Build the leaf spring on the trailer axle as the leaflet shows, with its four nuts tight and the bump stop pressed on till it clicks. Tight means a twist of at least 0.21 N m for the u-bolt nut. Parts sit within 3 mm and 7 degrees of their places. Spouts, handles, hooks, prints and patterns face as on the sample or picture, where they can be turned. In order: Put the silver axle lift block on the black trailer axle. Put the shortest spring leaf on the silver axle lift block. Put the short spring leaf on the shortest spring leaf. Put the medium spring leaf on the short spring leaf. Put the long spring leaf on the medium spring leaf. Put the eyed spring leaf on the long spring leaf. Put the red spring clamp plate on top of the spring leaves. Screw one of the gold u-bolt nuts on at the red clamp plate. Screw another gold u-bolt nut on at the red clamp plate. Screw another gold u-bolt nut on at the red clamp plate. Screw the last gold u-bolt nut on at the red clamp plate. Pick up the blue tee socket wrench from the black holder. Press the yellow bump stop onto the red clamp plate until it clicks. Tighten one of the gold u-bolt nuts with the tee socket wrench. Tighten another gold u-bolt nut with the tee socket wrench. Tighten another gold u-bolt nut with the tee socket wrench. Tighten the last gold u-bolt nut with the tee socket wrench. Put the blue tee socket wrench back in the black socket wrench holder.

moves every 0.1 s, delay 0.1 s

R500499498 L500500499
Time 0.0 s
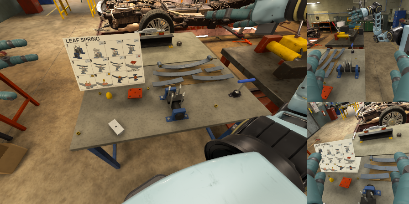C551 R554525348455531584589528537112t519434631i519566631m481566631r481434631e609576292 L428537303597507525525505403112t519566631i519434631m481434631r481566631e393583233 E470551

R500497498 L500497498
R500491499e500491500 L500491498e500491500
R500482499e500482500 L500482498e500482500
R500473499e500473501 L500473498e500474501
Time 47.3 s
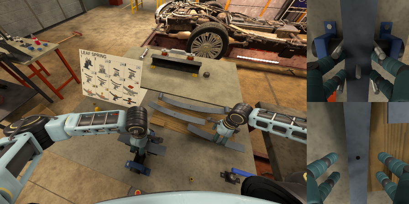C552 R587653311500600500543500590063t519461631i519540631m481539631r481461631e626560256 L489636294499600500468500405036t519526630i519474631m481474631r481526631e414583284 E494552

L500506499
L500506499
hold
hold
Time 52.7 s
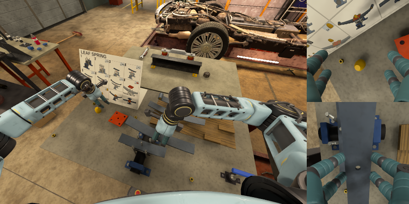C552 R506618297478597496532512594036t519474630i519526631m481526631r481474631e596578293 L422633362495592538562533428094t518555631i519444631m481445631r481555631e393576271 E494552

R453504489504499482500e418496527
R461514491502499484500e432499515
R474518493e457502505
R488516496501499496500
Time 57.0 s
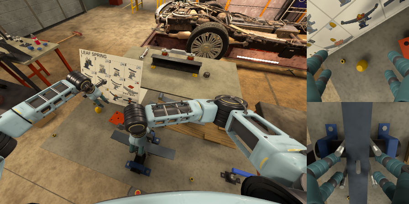C552 R489630294501600500532500595056t518464631i519536631m481535631r481466631e564581303 L422633363494592539562534430094t518555631i519444631m481445631r481555631e394576272 E494552

R511466520503501511500t500502500e528487502
R515478528506501516500e543492496
R518492534510501518500
R519502538513501517500
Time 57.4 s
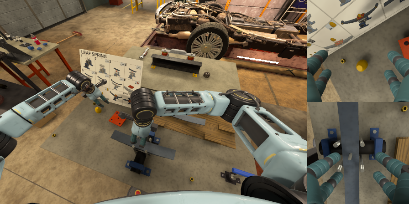C552 R491618300489599503532501595054t518465631i519535631m481535631r481465631e573577304 L422633363494592539562534430094t518555631i519444631m481445631r481555631e394576272 E494552

R521510543515502510500
R524516549516503502500
R529520552514504496500
R534522553511505494500
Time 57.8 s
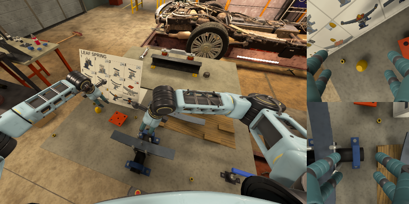C552 R497620314476595519535491593054t518465631i519535631m481535631r481465631e586577299 L422633363494592539562534430094t518555631i519444631m481445631r481555631e394576272 E494552

R539522550508504494500
R545522546505504495500e521495490
R550522542504504495500e523493489
R552522538502504495500
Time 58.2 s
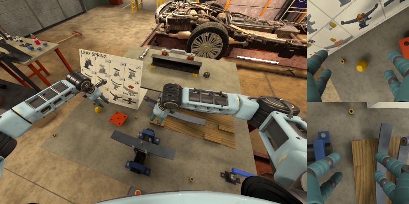C552 R510628332483594529538479590054t518465631i519535631m481535631r481465631e593576296 L422633363494592539562534430094t518555631i519444631m481445631r481555631e394576272 E494552

R550523533497503494500
R545524529490502492500
R538524524484502492500
R530525520481501492500
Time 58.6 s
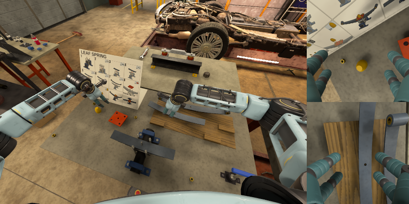C552 R526636344490596527540479589054t518465631i519535631m481535631r481465631e599575293 L422633363494592539562534430094t518555631i519444631m481445631r481555631e394576272 E494552

R523529515481501494500
R518533511483501495500
R512531506488501497500
R507525503
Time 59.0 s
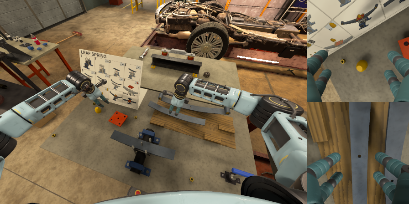C552 R536646350498600505540496592054t518465631i519535631m481535631r481465631e593577296 L422633363494592539562534430094t518555631i519444631m481445631r481555631e394576271 E494552

R503515500
hold
hold
hold
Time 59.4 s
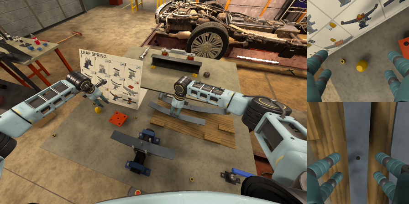C552 R537652351500600499540501591054t518465631i519535631m481535631r481465631e589579297 L422633363494592539562534430094t518555631i519444631m481445631r481555631e394576271 E494552

hold
R500506500
R500513500
R500519500
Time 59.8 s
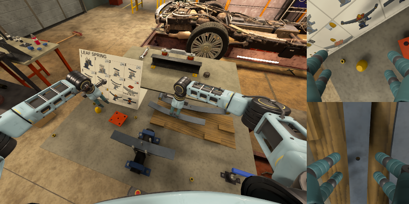C552 R537654351500600500540500591054t518465631i519535631m481535631r481465631e589579297 L422633363494592539562534430094t518555631i519444631m481445631r481555631e394576272 E494552

R500520499
R500517499
R499511499
R500506499
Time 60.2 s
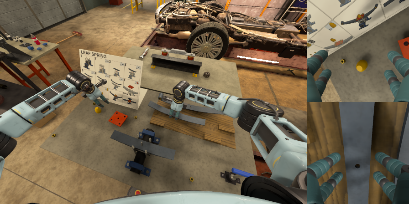C552 R537660351500600500540501591054t518465631i519535631m481535631r481465631e587582297 L422633363494592539562534430094t518555631i519444631m481445631r481555631e394576271 E494552

hold
hold
hold
Rt500505500i500495500m500495500r500505500
hold
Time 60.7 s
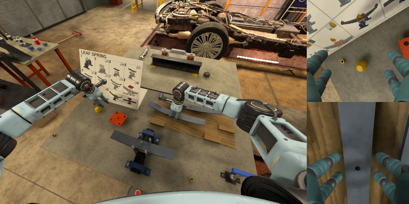C552 R537661351500600500540500591054t518465631i519535631m481535631r481465631e586583297 L422633363494592539562534430094t518555631i519444631m481445631r481555631e394576272 E494552

Rt500505500i500495500m500495500r500505500
Rt500505500i500495500m500495500r500505500
Rt500505500i500495500m500495500r500505500
Rt500505500i500495500m500495500r500505500
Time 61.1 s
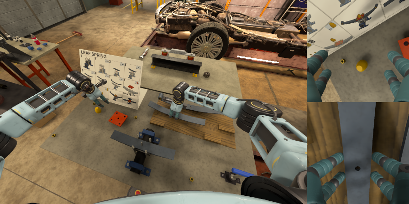C552 R537661351500600500541500591041t518471631i519529631m481529631r481471631e586583297 L422633363494592539562534430094t518555631i519444631m481445631r481555631e394576272 E494552

Rt500501500i500499500m500499500r500501500
Rt500509497i500486496m500486496r500513496
Rt500518494i500473491m500473491r500527491
Rt500525490i500464484m500464484r500535484
R501498499t500524491r500534485
R501493499
R500486499501500500500e503492503
R499473497504500500500
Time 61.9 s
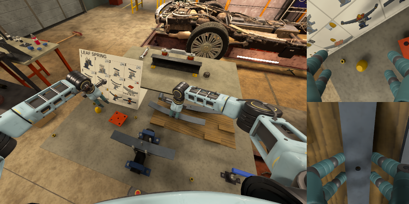C552 R537661351500600500540500591036t518474630i519526631m481526631r481474630e586583296 L422633363494592539562534430094t518555631i519444631m481445631r481555631e394576271 E494552

R496460494508499501500
R494455489514499503500 L500498497500500500500
R491451485519499505500
R487453480521499506500
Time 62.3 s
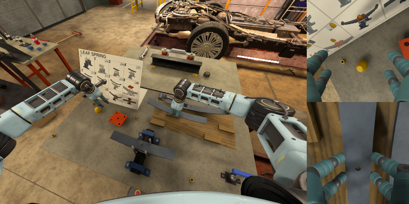C552 R536652349499600508540493591036t518474630i519526631m481526631r481474630e593578295 L422633362494592539562534429094t518555631i519444631m481445631r481555631e393576271 E494552

R483454475520499507500
R476457468514498506500
R469457461507497506500e504493499
R464460455500497506500e497494505
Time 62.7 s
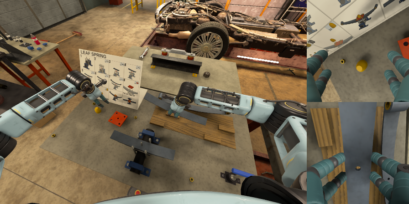C552 R531637343492595530540475588036t518474630i519526631m481526631r481474631e602575290 L422633363494592539562534429094t518555631i519444631m481445631r481555631e393576271 E494552

R461464452495496508500e493496507
R460469450491495510500e490499508
R459472449489495511500e487501509
R459475449488495509500e482503512
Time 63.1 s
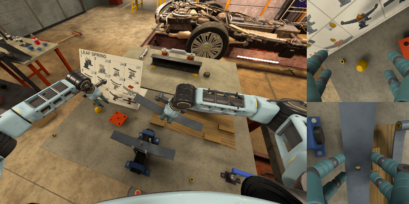C552 R518626328482594528538480590036t518474630i519526631m481526631r481474631e601574291 L422633363494592539562534429094t518555631i519444631m481445631r481555631e394576271 E494552

R458476449488495507500e475504515
R459479451487496500500e462503522
R460483453487497493500e449500527
R463488457488498486500e437499528
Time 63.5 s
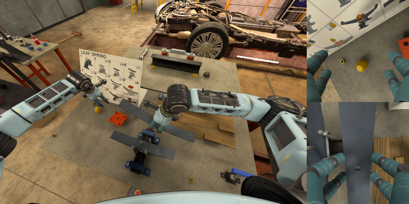C552 R504619312474595514535496594036t518474630i519526631m481526631r481474631e594575296 L422633363494592539562534429094t518555631i519444631m481445631r481555631e394576271 E494552

R466494462491498482500e431498524
R471505466493498482500e436500516
R476514471496498485500e446503508
R485518480498499490500e466504503
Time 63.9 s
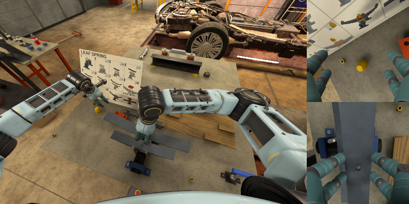C552 R493618299491600502533501595036t518474630i519526631m481526631r481474631e573575304 L422633363494592539562533429094t518555631i519444631m481445631r481555631e394576271 E494552

R493516489
R499509495
hold
hold
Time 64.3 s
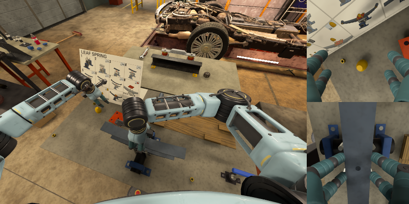C552 R489625294500600500532500595036t518474630i519526631m481526631r481474631e564577304 L422633363494592539562533429094t518555631i519444631m481445631r481555631e394576272 E494552

hold
hold
hold
R501497498
R501499498500500499500t500522492
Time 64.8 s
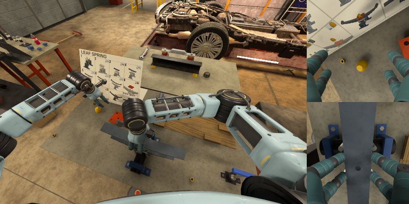C552 R489625294500600500532500595036t518474630i519526631m481526631r481474631e564577304 L422633363494592539562533429094t518555631i519444631m481445631r481555631e394576271 E494552

R501501498
R501502499
R501503499
R501503499
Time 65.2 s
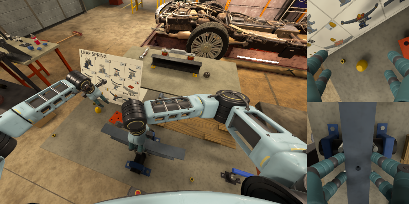C552 R489627294501600500532500595036t518474630i519526631m481526631r481474631e564578304 L422633363494592539562533429094t518555631i519444631m481445631r481555631e394576271 E494552

R502504498
R501505499
R500505499
R500504499
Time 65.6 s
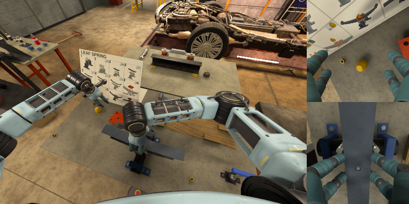C552 R489629294501600500532500595036t518474630i519526631m481526631r481474631e564579304 L422633363494592539562534429094t518555631i519444631m481445631r481555631e394576272 E494552

R500504499
R500504499
R500504499
R500504499
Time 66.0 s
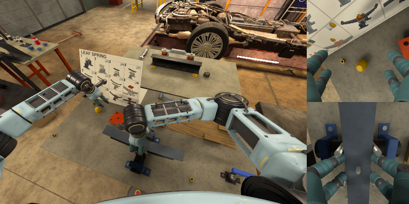C552 R489632294501600500532500595036t518474630i519526631m481526631r481474631e564580303 L422633363494592539562534429094t518555631i519444631m481445631r481555631e394576272 E494552

R500504499
R500503499
R500504499
R500503499
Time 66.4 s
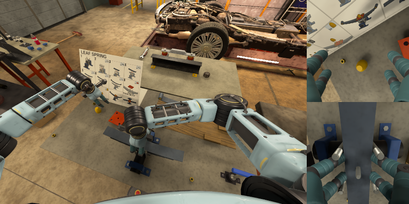C552 R489634294501600500532500595036t518474630i519526631m481526631r481474631e564581303 L422633363494592539562534429094t518555631i519444631m481445631r481555631e394576272 E494552

R500501499
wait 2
R500500499t500515496i500476491m500476491r500523492
Rt500503499i500494499m500494499r500506499
R500499499t500498500i500502500m500502500r500498500
R500498499t500497500i500504500m500503500r500496500
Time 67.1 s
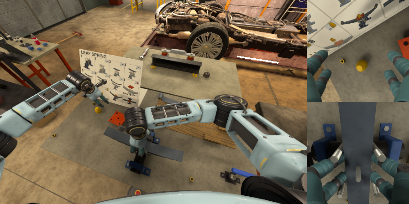C552 R489636294501600500532500595038t518473630i519527631m481527631r481473631e564581303 L422633363494592539562534429094t518555631i519444631m481445631r481555631e394576272 E494552

R500492499t500494500i500507500m500506500r500494500
R500485499t500493500i500508500m500507500r500493500
R501474499t500493500i500507500m500505500r500495500
R502466500500500501500t501495501i500505500
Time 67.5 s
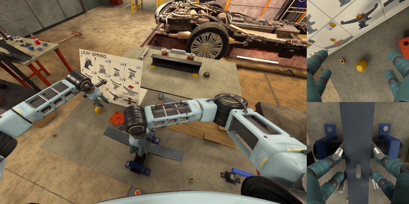C552 R489633294501600500532500595051t518466630i519534631m481533631r481467631e564581303 L422633363494592539562534429094t518555631i519444631m481445631r481555631e394576272 E494552

R505457502500500504500t500499501
R509453505501499509500t500501500i500499500e521483505
R516457511502499515500t500502500e539486500
R523467517503499519500e555491492
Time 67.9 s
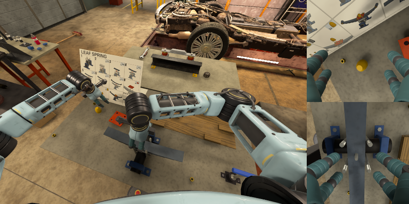C552 R490618295494600501531501595056t518464631i519536631m481535631r481465631e567576305 L422633363494592539562533429094t518555631i519444631m481445631r481555631e394576272 E494552

R532480525504500520500
R540491532506500518500i500499500
R546503538507500511500
R548511541509500504500
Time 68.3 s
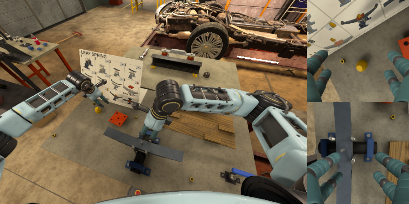C552 R500612304472596506531503595054t519465631i519535631m481535631r481465631e587574300 L422633363494592539562534429094t518555631i519444631m481445631r481555631e394576272 E494552

R548518542510501498500
R548523542511501495500
R547525542512502493500
R547526542512502491500
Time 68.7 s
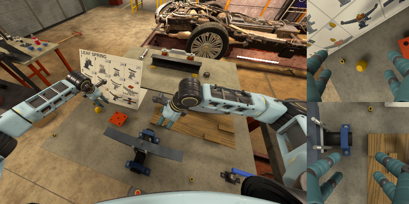C552 R516618319473595517531492595054t519465631i519535631m481535631r481465631e603573290 L422633363494592539562534429094t518555631i519444631m481445631r481555631e394576272 E494552

R547526542512502488500
R547526542511502486500
R547526541509502487500e506497495
R547526542507502489500
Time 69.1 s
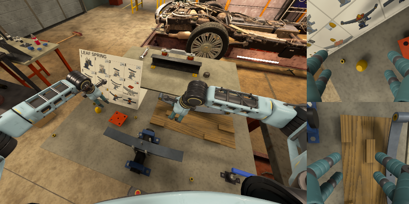C552 R532627334486595529531476592054t519465631i519535631m481535631r481465631e608573285 L422633363494592539562534429094t518555631i519444631m481445631r481555631e394576272 E494552

R547527542505501491500
R546527541502501493500
R543526540496500494500
R540524537489500495500
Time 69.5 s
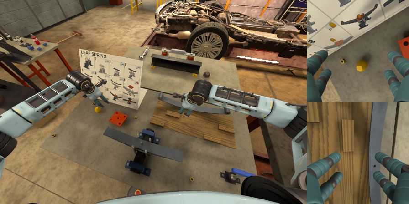C552 R548636348496594533529470591054t519465631i519535631m481535631r481465631e610572284 L422633363494592539562534429094t518555631i519444631m481445631r481555631e394576272 E494552

R534521533484500496500
R529520529480500497500
R525521526480500499500
R523522524481500500500
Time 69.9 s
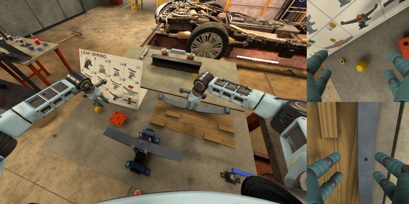C552 R560644359500599515528486595054t519465631i519535631m481535631r481465631e605573288 L422633363494592539562534429094t518555631i519444631m481445631r481555631e394576272 E494552

R517521517487500500500
R511518510
R504511503
R501505500
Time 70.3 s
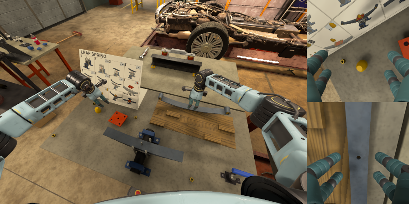C552 R566651365499600500528500596054t519465631i519535631m481535631r481465631e594576295 L422633363494592539562534429094t518555631i519444631m481445631r481555631e394576271 E494552

R500502499
hold
hold
hold
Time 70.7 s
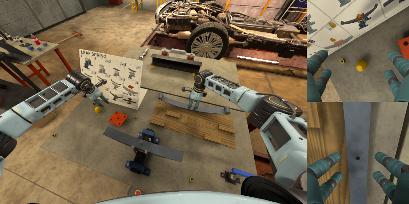C552 R566653365500600500528500596054t519465631i519535631m481535631r481465631e593577296 L422633363494592539562534429094t518555631i519444631m481445631r481555631e394576272 E494552

R499506499
R499513499
R499518499
R500520499
R500516499
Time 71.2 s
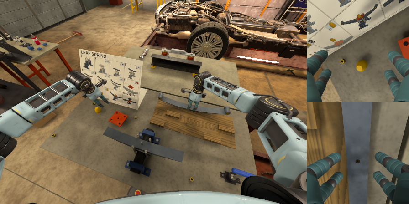C552 R566656365500600500528500596054t519465631i519535631m481535631r481465631e591578296 L422633363494592539562534429094t518555631i519444631m481445631r481555631e394576272 E494552

R500512498
R500506498
hold
hold
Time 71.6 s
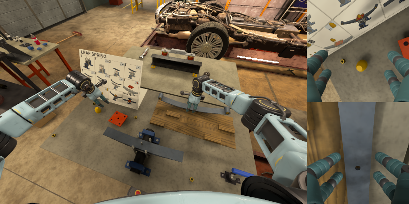C552 R566661365500600500528500596054t519465631i519535631m481535631r481465631e589580296 L422633363494592539562534429094t518555631i519444631m481445631r481555631e394576272 E494552

hold
Rt500505500i500495500m500495500r500505500
hold
Rt500505500i500495500m500495500r500505500
Rt500505500i500495500m500495500r500505500
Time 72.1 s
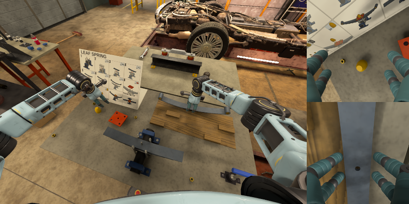C552 R566661365500600500528500596046t519469631i519531631m481531631r481469631e589580296 L422633363494592539562534429094t518555631i519444631m481445631r481555631e394576272 E494552

Rt500505500i500495500m500495500r500505500
Rt500501500i500495500m500495500r500505500
Rt500501500i500499500m500499500r500501500
Rt500513496i500481494m500481494r500519495
Rt500526490i500464484m500464484r500536484
Rt500533484i500454473m500454473r500546473
R500497499t500532485i500455474m500455474r500545474
